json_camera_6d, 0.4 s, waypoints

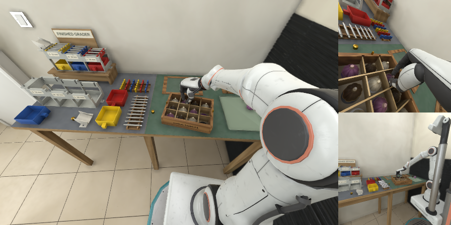R 102 -81 781, -4 57 82, -51 -71 48, 3, tips 21 49 176, 23 82 178, 9 64 89, -14 61 79, -31 59 72. Base. Camera 614, 0 -64 -77
{"arm": {"position": [0.102, -0.081, 0.781], "rotation": [-0.858, 0.400, -0.322, -0.512, -0.714, 0.478], "gripper": 0.003, "thumb": [0.021, 0.049, 0.176], "index": [0.023, 0.082, 0.178], "middle": [0.009, 0.064, 0.089], "ring": [-0.014, 0.061, 0.079], "little": [-0.031, 0.059, 0.072]}, "base": [0.000, 0.000, 0.000]}

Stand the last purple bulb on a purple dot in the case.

{"arm": {"position": [0.107, -0.102, 0.755], "rotation": [-0.861, 0.397, -0.319, -0.508, -0.716, 0.478], "gripper": 0.003, "thumb": [0.021, 0.049, 0.176], "index": [0.023, 0.083, 0.178], "middle": [0.009, 0.063, 0.094], "ring": [-0.014, 0.059, 0.083], "little": [-0.031, 0.058, 0.076]}, "base": [0.000, 0.000, 0.000]}
